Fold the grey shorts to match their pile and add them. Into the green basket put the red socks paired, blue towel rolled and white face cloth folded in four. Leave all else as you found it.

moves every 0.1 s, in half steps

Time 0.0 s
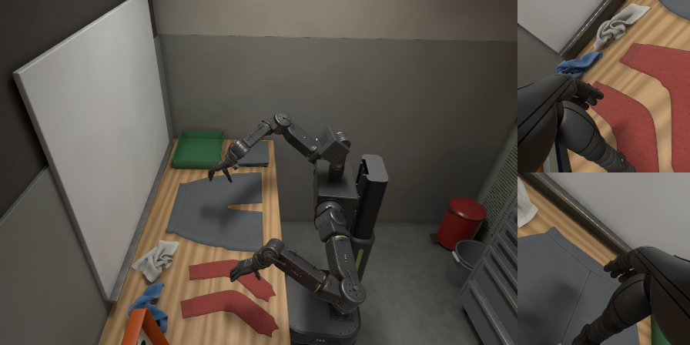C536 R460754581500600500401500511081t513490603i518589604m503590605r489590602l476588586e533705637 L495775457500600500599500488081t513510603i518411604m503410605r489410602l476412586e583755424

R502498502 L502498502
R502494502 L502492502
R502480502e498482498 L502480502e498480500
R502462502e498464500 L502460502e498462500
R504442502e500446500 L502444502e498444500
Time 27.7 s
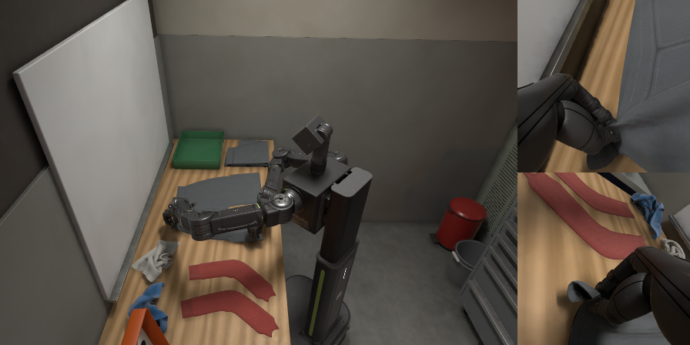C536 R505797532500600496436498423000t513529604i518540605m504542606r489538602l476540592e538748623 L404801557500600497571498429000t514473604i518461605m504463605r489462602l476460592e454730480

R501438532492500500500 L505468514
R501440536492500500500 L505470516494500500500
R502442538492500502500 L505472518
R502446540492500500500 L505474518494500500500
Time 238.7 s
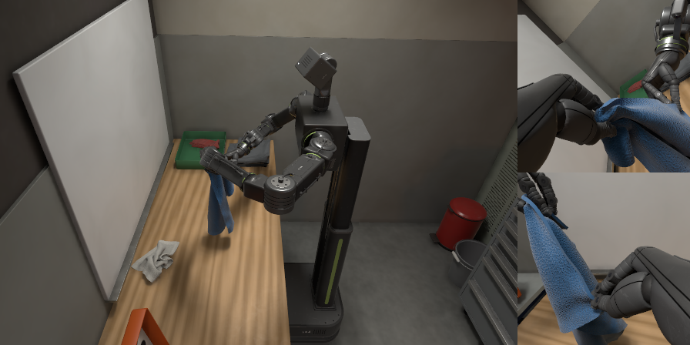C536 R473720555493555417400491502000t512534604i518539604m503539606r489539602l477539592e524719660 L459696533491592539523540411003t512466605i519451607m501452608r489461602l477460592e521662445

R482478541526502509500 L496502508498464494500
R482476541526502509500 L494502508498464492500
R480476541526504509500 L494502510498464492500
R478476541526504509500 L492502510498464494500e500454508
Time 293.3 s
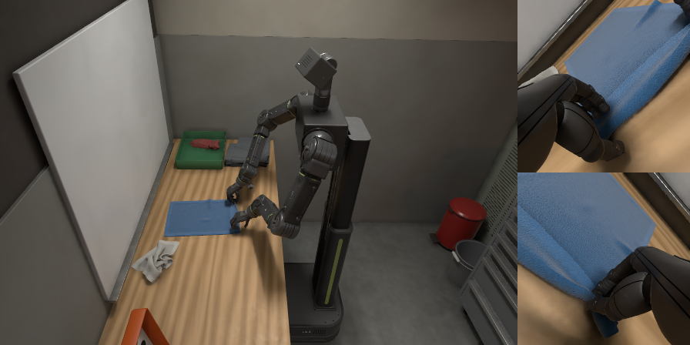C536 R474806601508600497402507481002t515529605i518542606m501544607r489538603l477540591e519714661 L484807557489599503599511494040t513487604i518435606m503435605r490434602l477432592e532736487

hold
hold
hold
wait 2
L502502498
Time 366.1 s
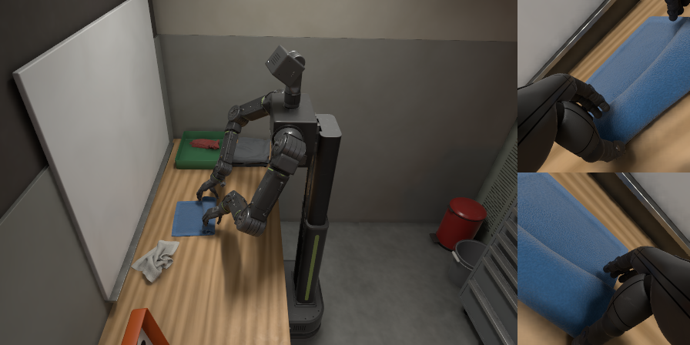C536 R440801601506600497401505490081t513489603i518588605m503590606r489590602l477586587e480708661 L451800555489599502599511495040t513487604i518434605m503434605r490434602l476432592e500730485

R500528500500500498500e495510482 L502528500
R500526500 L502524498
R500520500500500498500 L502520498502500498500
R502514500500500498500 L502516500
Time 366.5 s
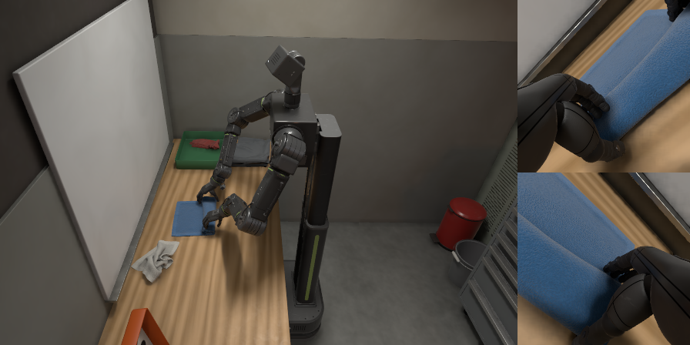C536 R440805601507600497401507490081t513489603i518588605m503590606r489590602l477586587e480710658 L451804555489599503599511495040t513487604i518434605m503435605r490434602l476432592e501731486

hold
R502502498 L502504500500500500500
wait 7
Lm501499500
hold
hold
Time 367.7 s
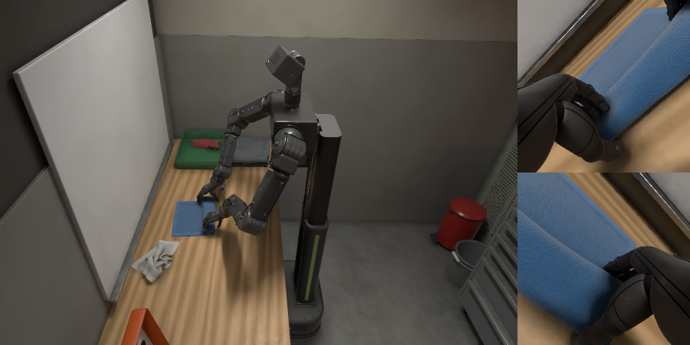C536 R440806600507600497401507490081t513489603i518588605m503590606r489590602l477586587e480711657 L451805555490599503599511495040t513487604i518434605m504434605r490434602l476432592e501732487

R506500500 Lm500499500
R510500500
R516500501
R520498501
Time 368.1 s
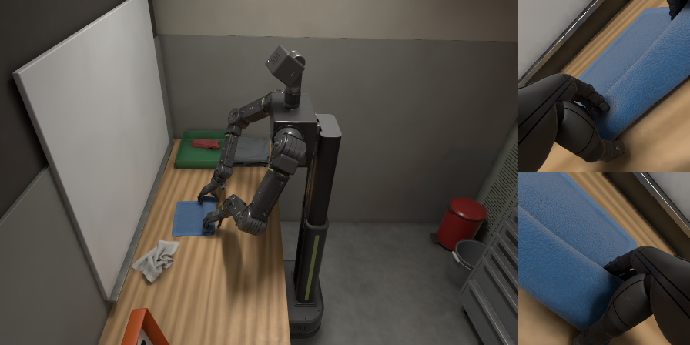C536 R442806601507600497401507490081t513489603i518588605m503590606r489590602l477586587e480711658 L451805555490599503599511495041t513487604i518434605m504434605r490434602l476432592e501732487

R524498501
R524498501 Lm499500501
R524498501500502500500 Li499500500
R520500501
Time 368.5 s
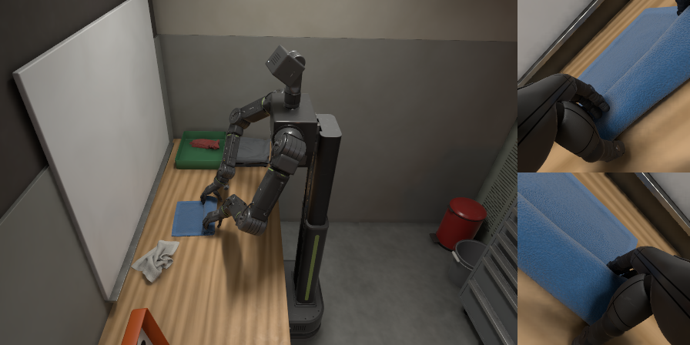C536 R445806601507600497401507490081t513489603i518588605m503590606r489590602l477586587e482711659 L451805555490599503599511495040t513487604i517434605m503434606r490434602l476432592e501732487

R516500501
R514500499 Lm500499500
hold
Li501500500
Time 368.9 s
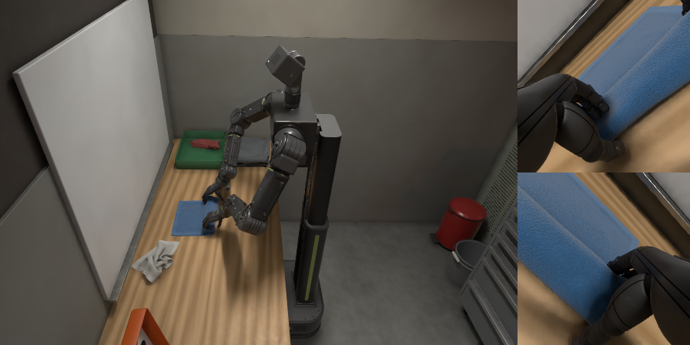C536 R447806601507600497401507491081t513489603i518588604m503590606r489590602l477586587e483712660 L451805555490599503599511495041t513487604i517434605m503434606r490434602l476432592e501732487

hold
hold
R496494500500500502500i500502499 Lm500500499
R492486500500498506500
R490476500500498510500
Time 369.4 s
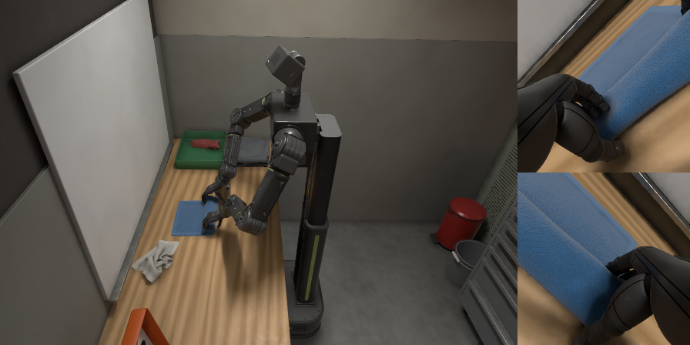C536 R446805601506600497401505490081t513489603i518587605m503590606r489590602l477586587e483712660 L451805555490599503599511495040t513487604i518435605m503434605r490434602l476432592e501732487

R492468500499498514500i500502499e500490512
R496466500499500514500
R500466498497500516500i500502499 Lm500500501
R502470498497500514500
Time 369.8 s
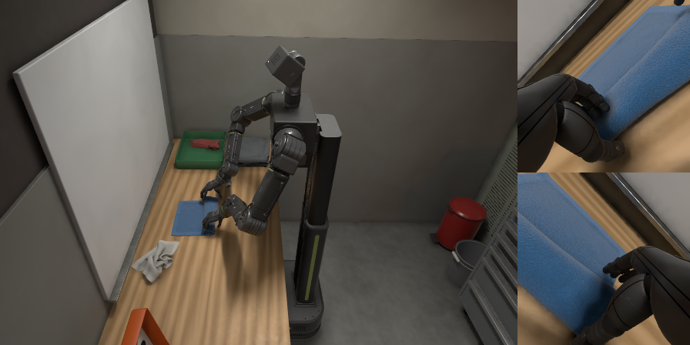C536 R445799601497600496401497490081t513489603i518586605m503590606r489590602l477586587e483710663 L451805555490599503599511495040t513487604i518435605m503434605r490434602l476432592e501732487

R502476498500500512500
hold
hold
R502498500
hold
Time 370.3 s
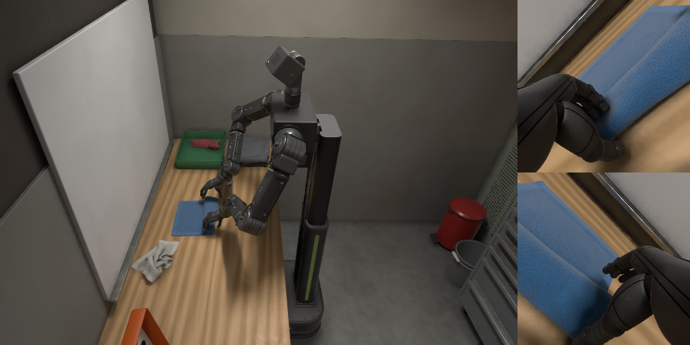C536 R445797601493600496401493490081t513489603i518585605m503590606r489590602l477586587e485710664 L451805555490599503599511495040t513487604i518435605m503434605r490434602l476432592e501732487

hold
R506498498500498502500t500507502i500499500m500498500r500498500l500498501 L502500500500500502500
R510498496500498506500t500513502i500494500m500492500r500492500l500494503
R516498495500496510500t500516501i500491500m500488500r500488500l500490505 L502500500500500504500
R520500493500494512500i500493499m500489500r500488500l500489503 L502500500500500506500
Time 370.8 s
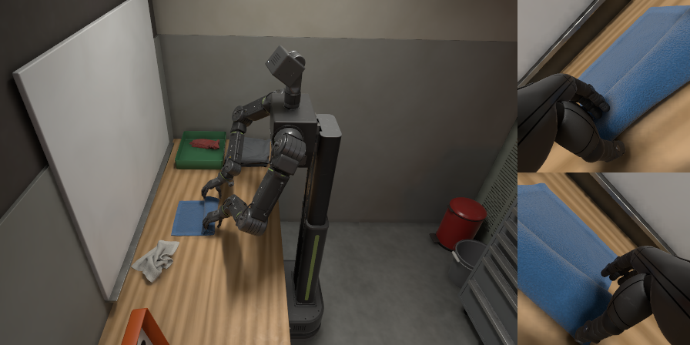C536 R446797600491599496401490489066t513501605i517578606m503582606r489582602l477579590e485711665 L451805555488599503599512495040t513487604i518435605m503434605r490434602l476432592e501732487

R520500493500492512500t500509499i500492499m500489499r500488500l500488502 L502502500500500508500
R518500495499492514500i500490500m500488500r500488500l500494500 L502502500500500508500i499499500
R516500495499492514500t500504500i500499500m500499500r500495500l499500500 L504502498500500508500m501499500
R514500497499492514500t500514499i500496500m500499500r500497500l500501500 L504502498e498500502
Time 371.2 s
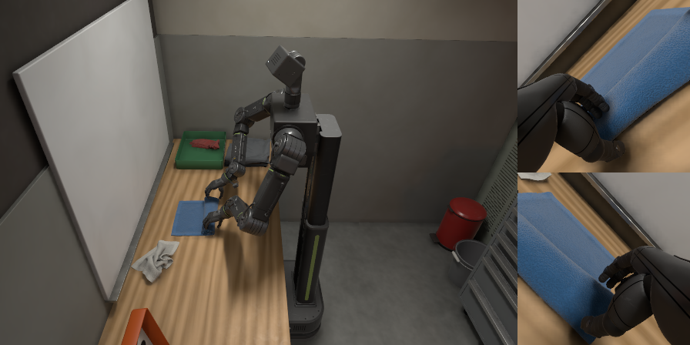C536 R449797599483598495403483484047t513510604i517569606m503570605r489568602l477570592e488713665 L451805555484599503599516495040t513487604i517434605m503434605r490434602l476432592e502733487

R514508497500494510500t500502500m500497500r500498500l500498500 L504502498500500508500
R512518498500496508500t500507499i500495499 L504502500500500510500
R508530498500498506500t502520495i500487498m500491499e505518484 L504502500500500510500i501500500
R508538500500500506500t500498500i500499500m500499500e503520480 L504504500500500508500m499500500
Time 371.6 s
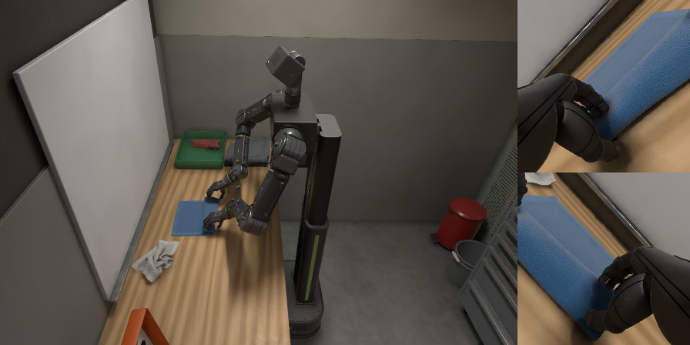C536 R450800599478597495404477481030t513522603i517563605m503566605r490567602l477568592e490715664 L451806555479598502598521495041t513487604i517434605m504434605r490434602l476432592e503733488

R506536500t499491501m500499500 L504504498500500506500i501501500
R504530500m500502500 L502504498500500506500
R504518500
R502508498 L502500500
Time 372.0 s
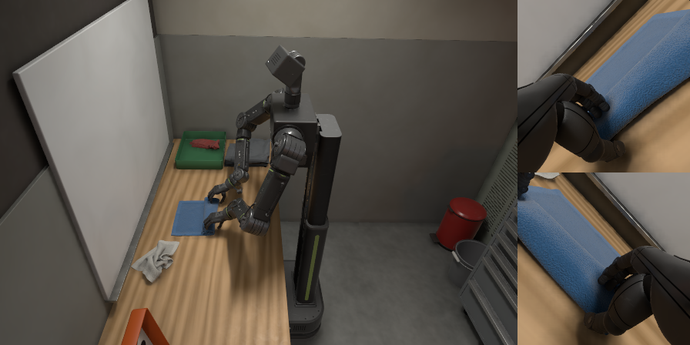C536 R451805599476597494405476482039t512514604i517565605m503566605r490566602l477567592e490718662 L451806555476597502597524495041t513487604i518434605m503434605r490434602l476432592e504734488

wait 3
Lm500501500
hold
R500500500
Li499501499
hold
hold
Li500501500
Li500501501
L500502500
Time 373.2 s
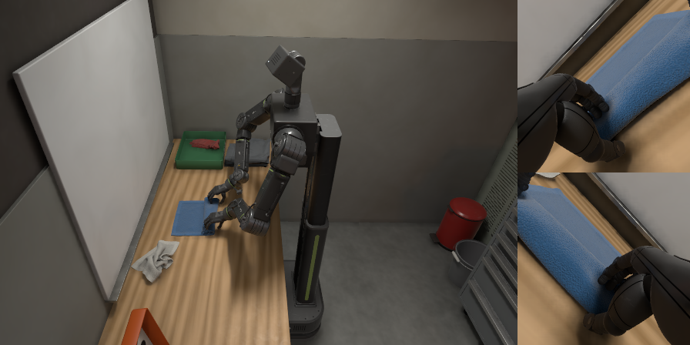C536 R450806599476597495405476482040t512513604i517565605m503566605r490566602l477567592e490718661 L451806555475597502597525495040t513487604i517435605m503434605r490434602l476432592e504734488

R500502500
L500504500i501500500
hold
R502498498 L502504498
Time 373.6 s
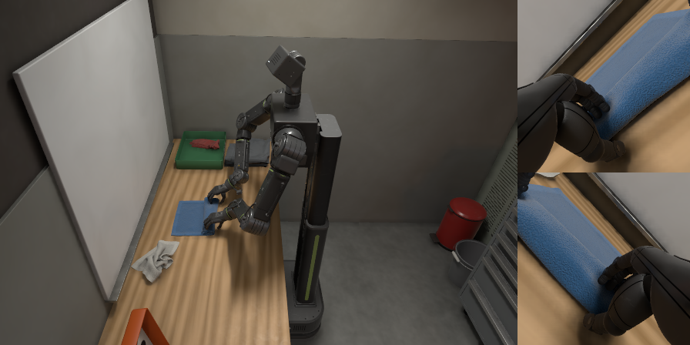C536 R450806599476597495405476482040t512513604i517565605m503566605r490566602l477567592e490718661 L451807555475597502597525495040t513487604i518435605m503435605r490434602l476432592e504734489

R502500498i501501500
hold
L500502500
Li500499500
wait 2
R500500500t501505500i499495500m500495500r500495500l500495500 Lt500495500i500505500m500505500r500505500l500504500
R498500500 L498502498
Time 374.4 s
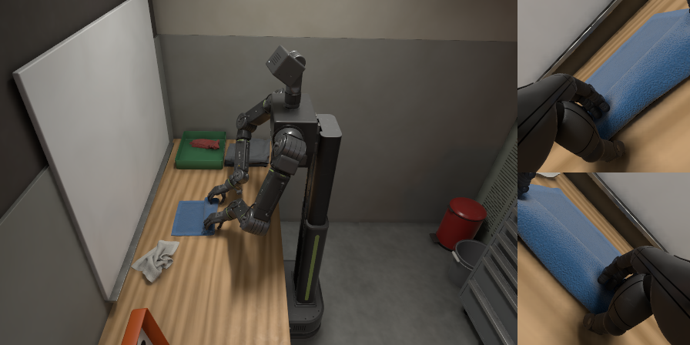C536 R450806599476597495405476482039t512514604i518565605m503565605r490565602l477566592e490719661 L451807555475597502597525495039t513486605i518436605m503435605r490435602l476433592e504734489

R494500500i500495500r500495500l500495500 L496502498t500495500i500505500m500505500r500505500
R494500500t500504500i500495500m500496500r500495500l500495500 L494502498t500496500i500505500m500505500r500505500l500504500
R494498500i500496500m500496500r500495500l500495500 L494502500t500496500i500505500m500505500r500505500l500504500
R494498500t500503500i500495500m500496500r500495500l500495500 L494500500t500496500i500505500m500505500r500505500l501504500
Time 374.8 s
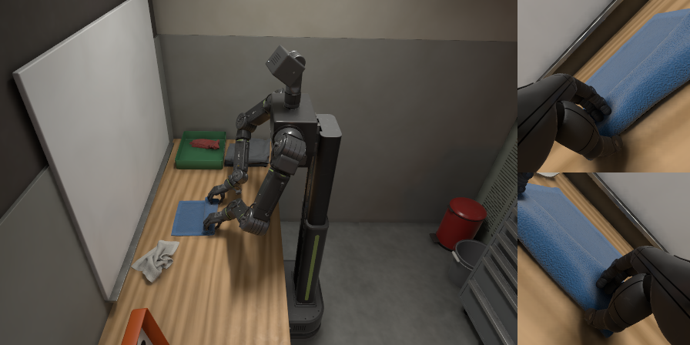C536 R449806599476597494405476482027t513519604i518558605m503559605r490559602l477559592e490718661 L450807555475597502597525494027t513481605i518441605m503441605r490441602l476439592e503734489

R492500498t500503500i500495500m500496500r500495500l500495500 L494502498t500496500i500505500m500505500r500505500l501505500
R492500498t500504500i500495500m500496500r500495500l500495500 L494502498t500496500i500505500m500505500r500505500l500505500
R494500498i500495500m500496500r500494500l500495500 L494502498t500495500i500505500m500505500r500506500l500505500
R494498500t500504500i500495500m500496500r500494500l500495500 L494502498t500495500i500506500m500505500r500506500l500506500
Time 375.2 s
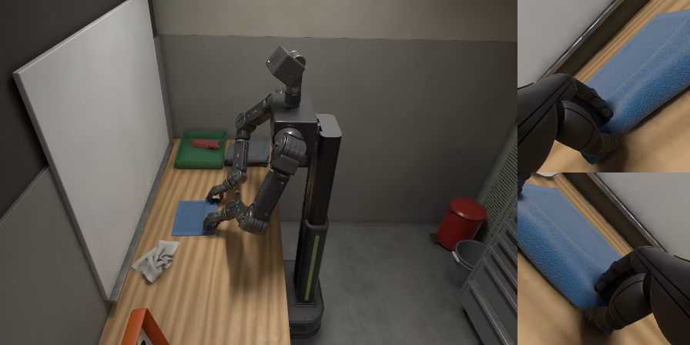C536 R448806599476597495405476482018t513522604i518552605m504554605r490553602l477553592e490718661 L449807555475597502597525494019t513477605i518446606m504446605r490446603l477445592e503734489

R494500500t500504500i500495500m500496500r500494500l500495500 L494502498t500494500i500506500m500505500r500506500l500506500
R494500500t500504500i500495500m500496501r500494500l500495500 L494502498t499493500i500507500m500505500r500506499l500506500
R494500498t499505500i500494500m500496501r500494500l500495500 L494502498t499497499i500507499m500506500r500507499l500506500
R492500498t499505500i500494500m500495500r500494499l500494500 L494504498i499508499m500506500r500507499l500506500
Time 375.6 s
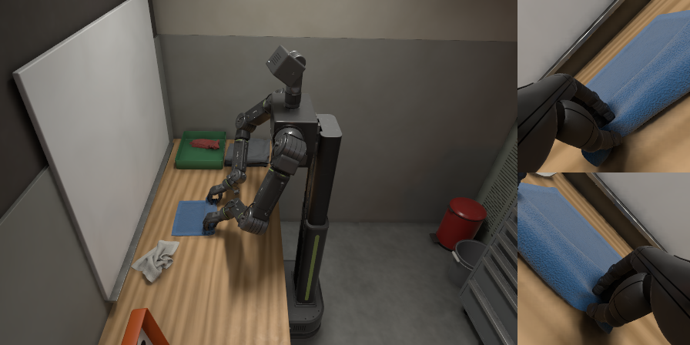C536 R447806599476597495405476482011t513525605i518547606m504549606r489546603l476547592e489718660 L447806555475597502597525494014t513477606i518451606m504450606r489452603l477452592e502733489

Rt499506500i500493499m500494500r500494499l501494500 L496504498i499509498m500507499l500506499
R496500500t500507499i500492498m500494499r500494500l501495500 L498502496m500507499r500506499l500506499
Rt499505499m500494499r500496500 L500504496i500503499m500507499r500506500
Rt499504499m500493499 Lt500486497i500506498m500504498r500506500
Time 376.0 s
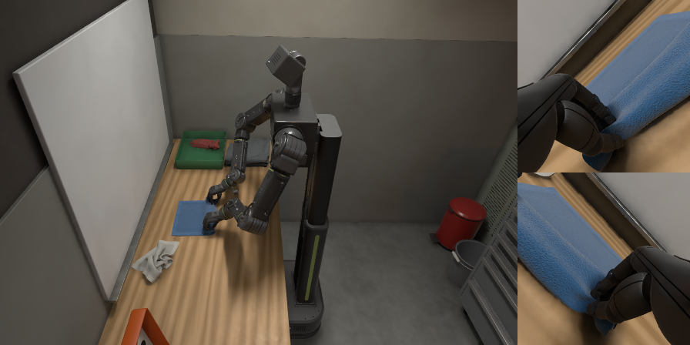C536 R446806599476597494405476482005t513526606i518542605m503545606r489539603l477541592e489718660 L447806555475597502597525494013t513480605i518455606m503454607r489457603l476459591e502733489

Lt502470490i499515494m501507495
R502502500t500514496i499494497m500497498 L502504496t504459480i498522489m501511493
Rt502530488i497486493m501493495 Lt504458477i495523488m501513493r502508496
Rt505542478i496480489m501489493
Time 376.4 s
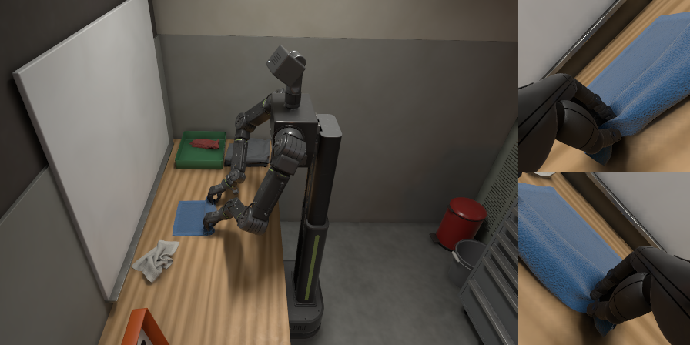C536 R446806599476597495405476482002t513526605i519540605m503543606r489538602l477540592e489718660 L447806555475597502597525494006t514473604i519455606m503454606r488460603l476460591e502733489

Rt506544474i496478487m501488493 Li496525487
Lm502514493
Lt505461477i496526486
Rm500487492 Li496527486
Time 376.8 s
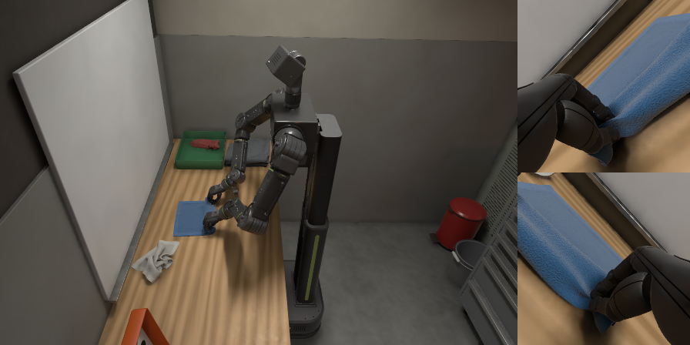C536 R446806599476597494405476482000t513530605i518541605m504544606r489538602l477540592e489718660 L447806555475597502597525494005t513473604i518455606m501455606r489462602l476460591e502733489

Lt505460477m504514493
R504500498 L508506496498500498500
R514500499500500498500 L518506495498500496500
R526500501500500494500 L530506495498500492500t505459476m503515492
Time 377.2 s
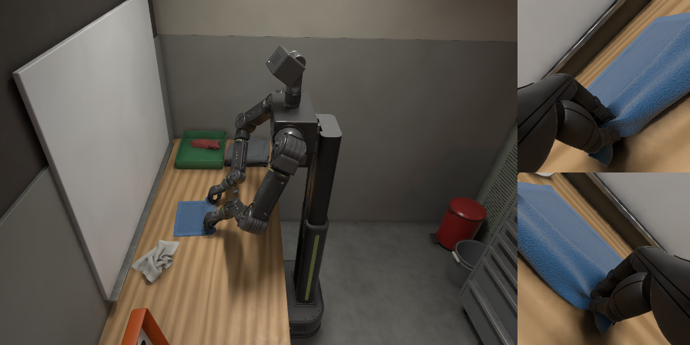C536 R446806599477597494405476482000t513530605i518541605m503543606r489538602l477540592e489718660 L447806555476597502597524494005t514473604i519456606m502455606r489463602l476460591e502733489

R538498502502500488500i496476486 L544504496500500488500
R542496504503500486500 L550502498501500484500
R538494502503500486500 L548500498501500482500
R530494501501500484500 L536498497501500482500
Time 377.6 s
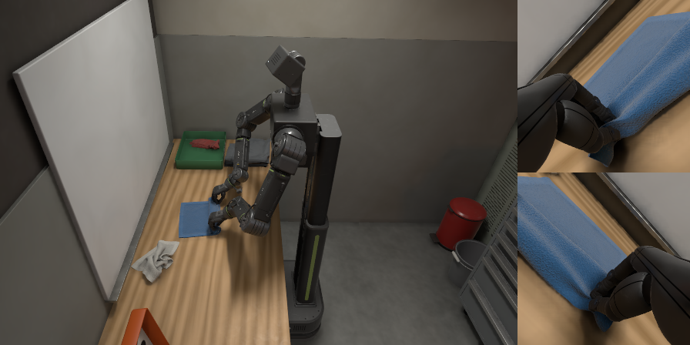C536 R453805599483599495403483481000t513530605i518541605m503543606r489538602l477540592e490717662 L454805555483598502598517494005t514473605i519456606m503456606r489463602l476460591e504733487

R518492501501500482500 L522498497501500480500
R508488500503500478500e478474505 L512496498501500476500
R498484502503500474500 L502490498501500472500
R492480500503500470500t505540475m501487493 L496484498501498470500
